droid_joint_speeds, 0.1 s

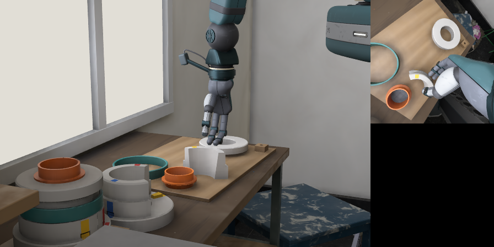R joints 58 55 110 14 63, 314 -343 102, 32 51 -80, -42 -68 -60, 36, tips 15 21 124, 21 72 125, 5 72 125. Torso joints 785. Base. Camera 471 835 404, -8 -97 -22, -100 8 0

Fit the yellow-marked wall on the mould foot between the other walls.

[0.00, 0.26, -0.13, -0.14, 0.00, 0.63, 0.000, 0.000, 0.000, 0.000, 0.000, 0.000, 0.000, 0.000, 0.000, 0.001, 0.000, 0.000, 0.00]
